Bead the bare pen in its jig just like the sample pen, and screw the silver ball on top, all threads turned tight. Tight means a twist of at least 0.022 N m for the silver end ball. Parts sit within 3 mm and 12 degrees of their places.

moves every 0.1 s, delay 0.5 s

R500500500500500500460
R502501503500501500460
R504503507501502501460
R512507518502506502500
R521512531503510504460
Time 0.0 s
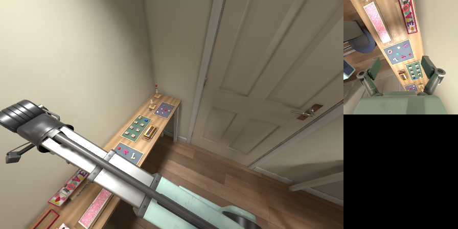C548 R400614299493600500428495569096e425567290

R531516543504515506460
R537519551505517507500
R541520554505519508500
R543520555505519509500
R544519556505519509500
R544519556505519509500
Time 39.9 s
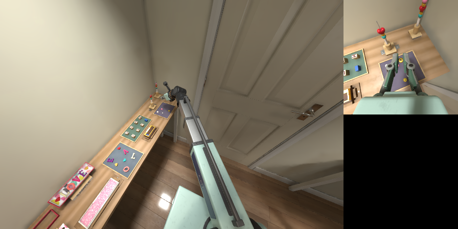C548 R479649436446564555571500570011e515614380

R488498507
hold
hold
hold
hold
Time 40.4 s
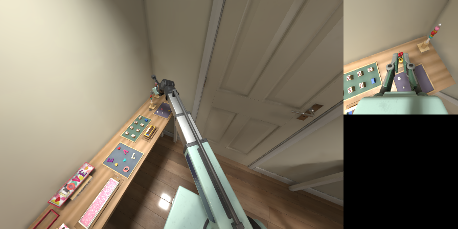C548 R462640438446564555571500571011e500606384

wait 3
R499500501
R498500503
R496500504
R496500504
R496500504
R496500504
R496500505
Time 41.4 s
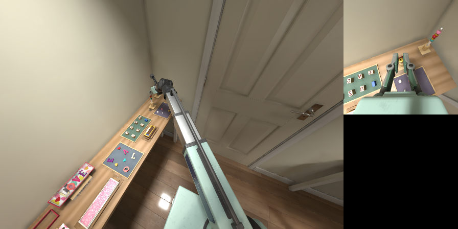C548 R460639439445564555571500571011e499606385

R496501505
R496502504
hold
R499503501
R500503500
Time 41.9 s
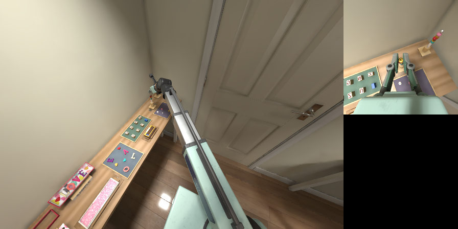C548 R459639441445564555571500571011e497606386

R500504500
R500504500
R500504500
R500504500
R500505500
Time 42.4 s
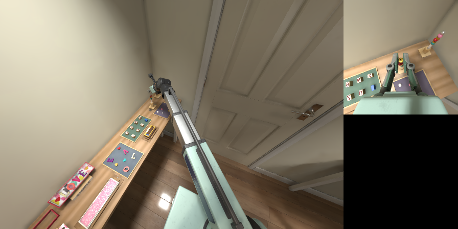C548 R458640442445564555571500571011e497607387

R500505500
R500506500
R500506500
R500507500
R500507500
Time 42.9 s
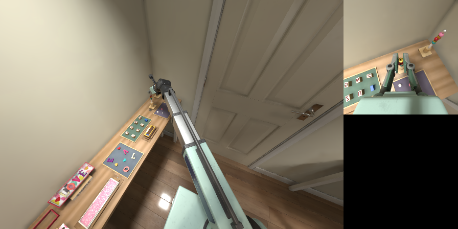C548 R458642442445564555571500571011e497609387

R500507500
R500507500
R500507500
R500506500
R500504500500500500511
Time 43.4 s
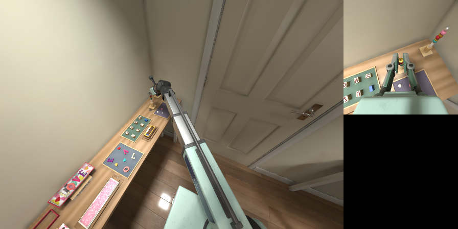C548 R458644442445564555571500571011e497610387

hold
hold
hold
hold
hold
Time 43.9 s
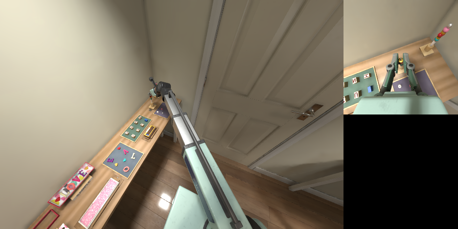C548 R458647442445564555571500571011e497613387

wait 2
R503499497
R508499492
R519500483
R530504475
R539516472
R543529474
R543542480
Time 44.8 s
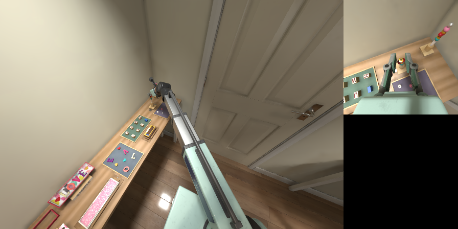C548 R458647442445564555571500571022e497613387

R540548485
R534548489
R527545493
R519538497
R512530499
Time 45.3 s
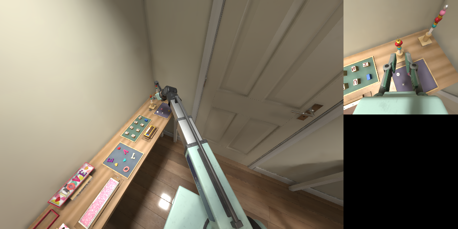C548 R470651433445563555571500571022e507617378

R507520501
R504512500
hold
hold
hold
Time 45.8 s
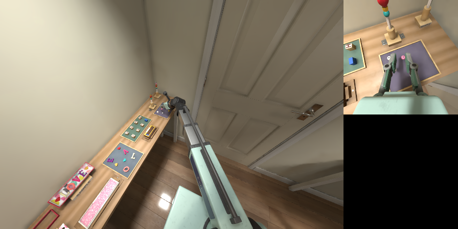C548 R483671428445563555571500571022e520635373

hold
hold
hold
hold
R498503503
R495506506
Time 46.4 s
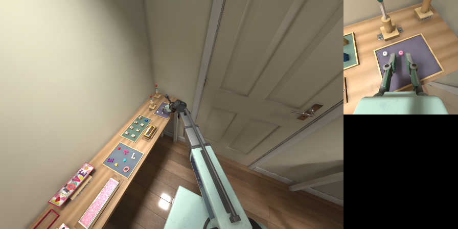C548 R485675428445564555571500571022e521637373

R490511510
R488514512
R488514512
R490512510
R493508506
R496504503
R498502501
hold
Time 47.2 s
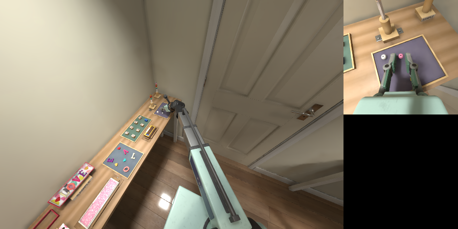C548 R481679432445564555571500571022e518641377

R500500500500500499487
R500500500
hold
hold
hold
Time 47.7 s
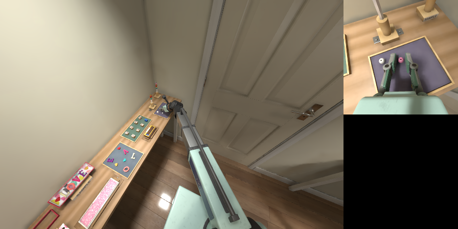C548 R479682434445564555571500571022e516642378

R500500500500500500495
hold
hold
R500496500
R499490500
R497475500
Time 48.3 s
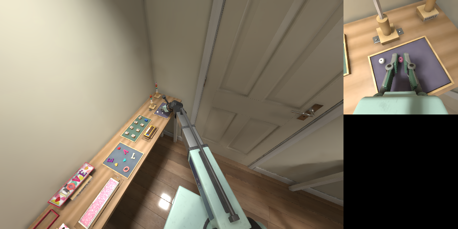C548 R479682434446564555571500571013e516642378

R494459500
R489446500
R483437500
R478435500
R473435501
R471442505500500501500
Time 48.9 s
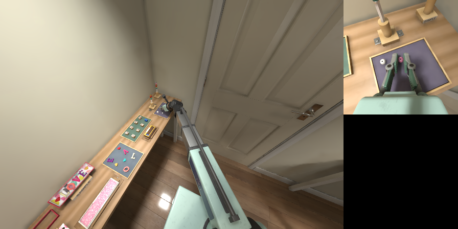C548 R479677434446564555571500571013e515637378

R471450508
R473465511
R477477512
R484489511
R490495508
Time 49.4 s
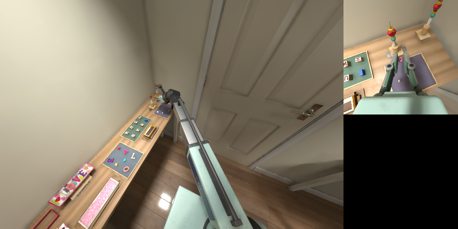C548 R471652434446564554571499571013e507614379

hold
hold
hold
hold
hold
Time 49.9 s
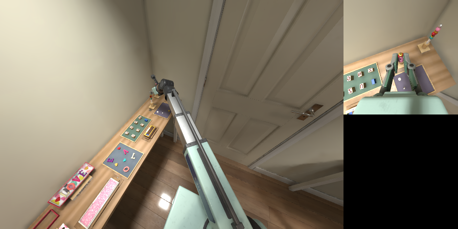C548 R462639438446564554571500571013e500606384

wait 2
R499500501
R498500502
R496500503
R496500504
R496500505
R496501505
R496501505
R496501504
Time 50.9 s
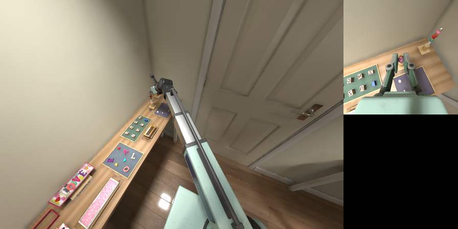C548 R461639439446564554571500571013e499606385

R496502503
R498502502
R499503501
R500503501
R500504500
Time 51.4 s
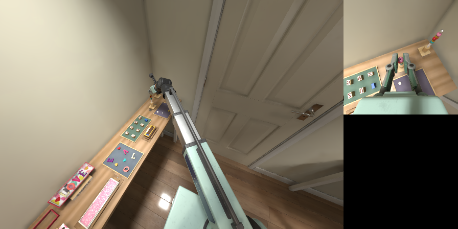C548 R459639441446564554571500571013e497606387

R500504500
R500504500
R500504500
R500505500
R500505500
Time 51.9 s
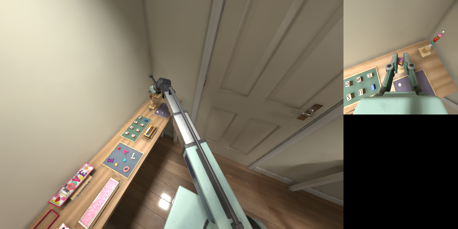C548 R458641442446564555571500571013e497607387

R500505500
R500505500
R500505500
R500505500
R500505500
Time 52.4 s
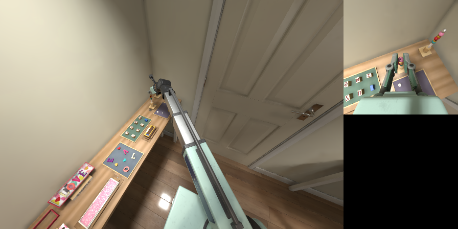C548 R458642442446564555571500571013e497608387

R500505500
R500504500500500500511
hold
hold
hold
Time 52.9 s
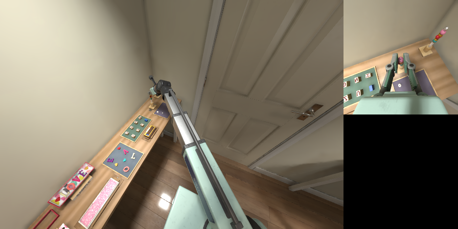C548 R458644442446564554571500571013e497610387

hold
hold
R504499497
R508499492501499498500
R517499483505490489500
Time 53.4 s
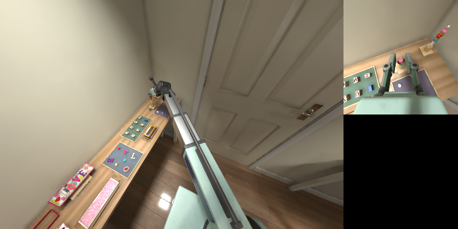C548 R458646442446564554571500571024e497611387

R524502476509479477497
R526508475513467466500
R524515478515458460500
R520520483515452458500
R518522486514448458500
R516523488512444459500
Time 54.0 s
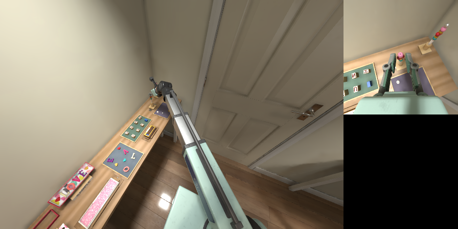C548 R462645438448567553564490576024e500610384

R514523489510442461500
R513524490507440464500
R513524491504439467500
R513524491502437469500
R513525491499436472500
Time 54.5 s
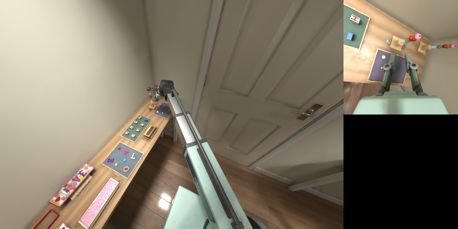C548 R471653430462584538488455588021e500608385

R513527490496435475500
R513528491494436478500
R512528491493443482500
R511525492493453487500
R508519494494468492500
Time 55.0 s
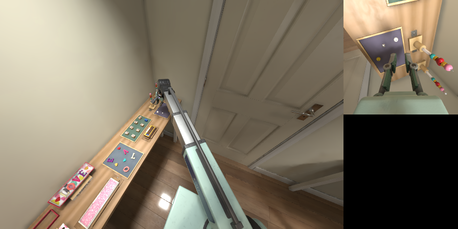C548 R476662426479596520415472545021e496609391

R505511497496481495500
R502505498
hold
hold
hold
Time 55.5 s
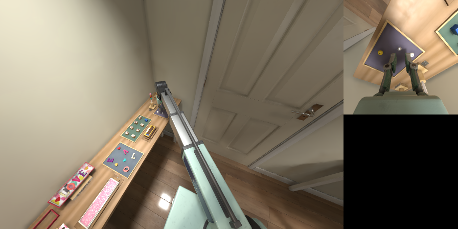C548 R481674423498600502406499465021e491618398

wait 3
R500506500
R499512500
R499518500
R499520500
R499516500
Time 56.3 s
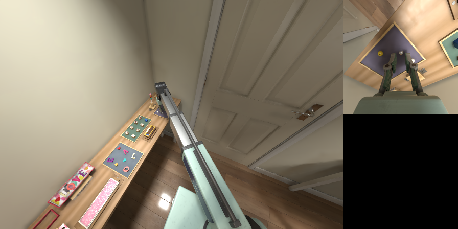C548 R482675422500600500409500458021e490619399

R500510500
R500505500
hold
R500501500
R500500500500500500487
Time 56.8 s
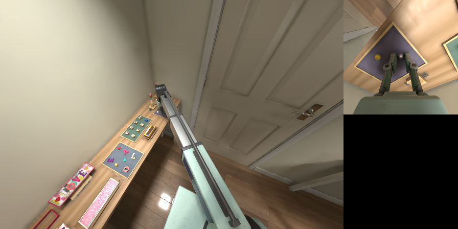C548 R481681422500600500409500458021e490623399

hold
R500500500
hold
hold
R500500500500500500496
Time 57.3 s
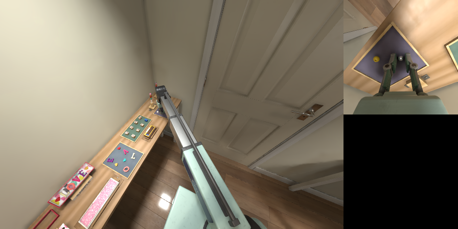C548 R481682422500600500409500458020e490626399

hold
hold
R500496500
R499490500500497500500
R498478501500483500500
R495466503500467500500
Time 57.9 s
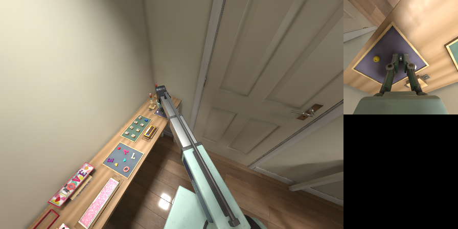C548 R481682422500600500409500458011e490626399

R492458506500450500500
R488457509500439500500
R486460511500433500500
R485463511500430500500
R485465512500429500500
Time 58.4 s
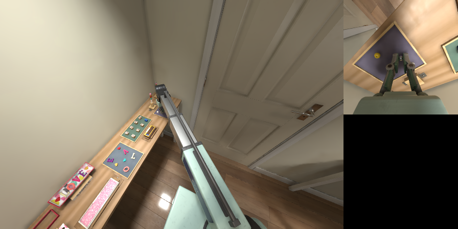C548 R481677422500600500417500444011e489620399

R484467512500428500500
R483468513500428500500
R482469513500428500500
R480469514500429500500
R479469516500429500500
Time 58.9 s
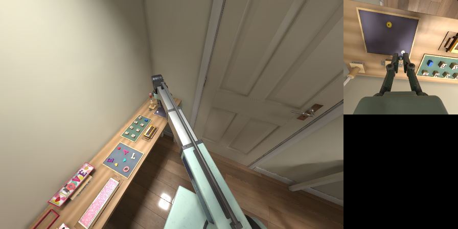C548 R476662426500600500484500401011e485608402

R476471519500432500500
R474475521500437500500
R475483521500448500500
R477490518500461500500
R484497513500475500500
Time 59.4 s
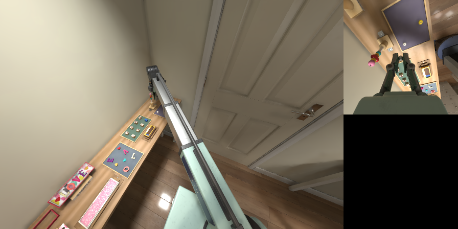C548 R468647432500600500582500442011e477594409

R490499508500486500500
hold
hold
hold
R500501500
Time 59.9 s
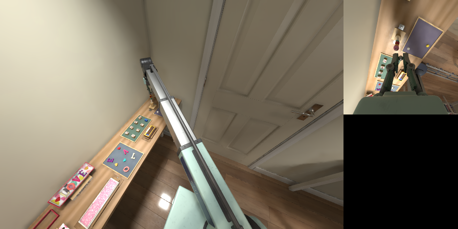C548 R458640440500600500600500508011e468588417

hold
hold
hold
hold
R500500502
R499500504
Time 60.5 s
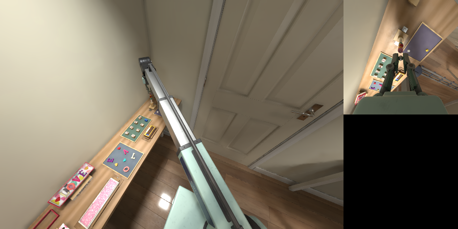C548 R457640441500600500599500513011e467588418

R499500505
R499500505
R500501504
R500503502
R500504501
R500504500
R500503500
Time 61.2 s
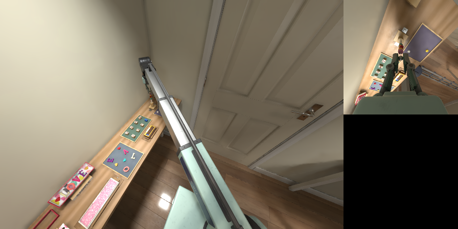C548 R457640442500600500599500513011e467588419

R500503500
R500503500
R500503500
hold
R500502500
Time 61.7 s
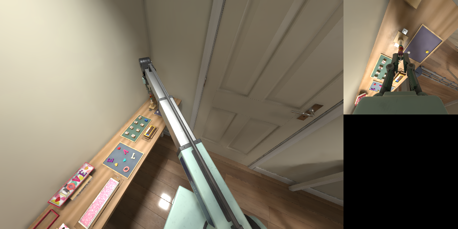C548 R457642443500600500599500513011e467589420

hold
hold
R500501500500507500500
R500501500500516500500
R500501500500528500500
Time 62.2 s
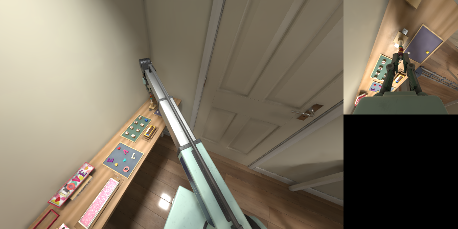C548 R457643443500600500599500513011e467590420

R500501500500538500500
R500501501500550500500
R500501501500559500500
R500501500500565500500
R500501500500568500500
R500501500500569500500
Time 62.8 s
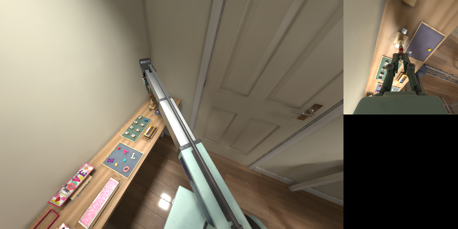C548 R457643443500600500600500493011e467590420

R500501500500570500500
R500501500500570500500
R500501500500570500500
R500501500500570500500
R500501500500569500500
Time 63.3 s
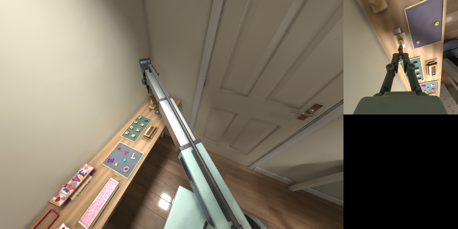C548 R457643443500600500560500420011e467590420

R500501500500569500500
R500501500500569500500
R500501500500570500500
R500501500500570500500
R500501500500570500500
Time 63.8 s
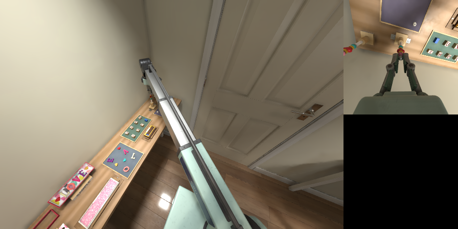C548 R457643443500600500466500406011e467590420

R500501500500570500500
R500501501500569500500
R500501501500569500500
R500501500500569500500
R500501500500570500500
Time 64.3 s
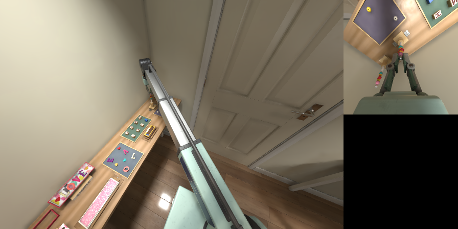C548 R457643443500600500406500466011e467590420

R500501500500570500500
R500501500500570500500
R500501500500570500500
R500501500500569500500
R500501500500569500500
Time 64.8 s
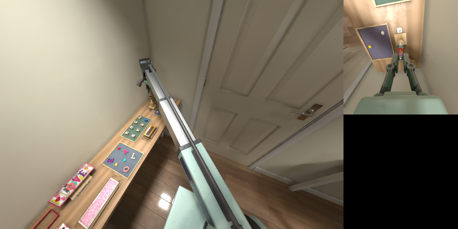C548 R457643443500600500420500560011e467590420

R500501500500568500500
R500501500500561500500
R500500500500550500510
R500500500500533500509
hold
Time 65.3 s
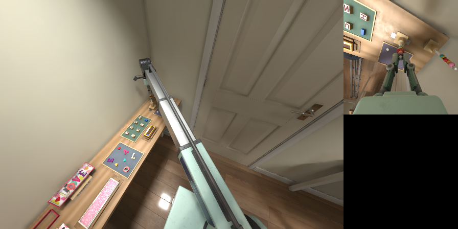C548 R457643443500600500515500599011e467590420

hold
R500500500500500500500
R500500500500489500500
R500500500500477500500
R500500500500459500500
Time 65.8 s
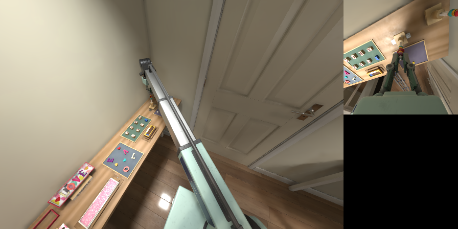C548 R457643443500600500577500564019e467590420

R500500500500445500500
R500500500500435500500
R500500500500430500500
R500500500500428500500
R500500500500428500500
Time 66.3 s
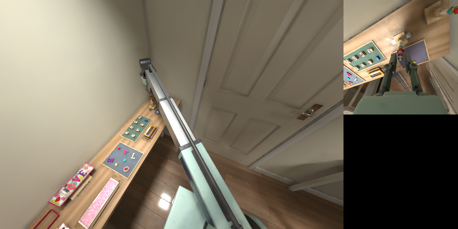C548 R457643443500600500569500573020e467590420

R500500500500427500500
R500500500500427500500
R500500500500427500500
R500500500500427500500
R500500500500427500500
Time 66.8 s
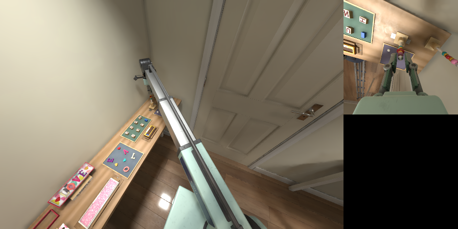C548 R457643443500600500493500600020e467590420

R500500500500427500500
R500500500500427500500
R500500500500427500500
R500500500500427500500
R500500500500427500500
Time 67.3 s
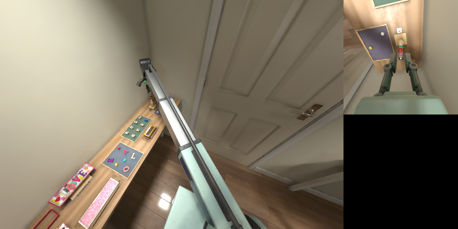C548 R457643443500600500407500536020e467590420

R500500500500427500500
R500500500500427500500
R500500500500428500500
R500500500500428500500
R500500500500427500500
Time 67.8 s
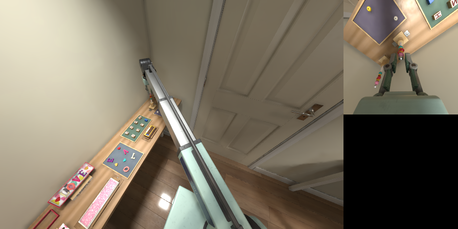C548 R457643443500600500421500438020e467590420

R500500500500427500500
R500500500500427500500
R500500500500427500500
R500500500500427500500
R500500500500429500500
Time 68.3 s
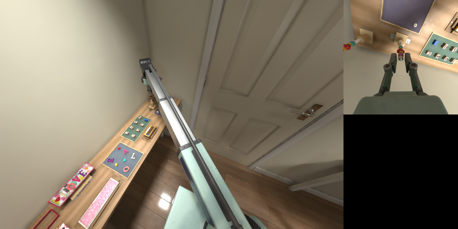C548 R457643443500600500512500401020e467590420

R500500500500436500500
R500500500500447500500
R500500500500465500500
hold
hold
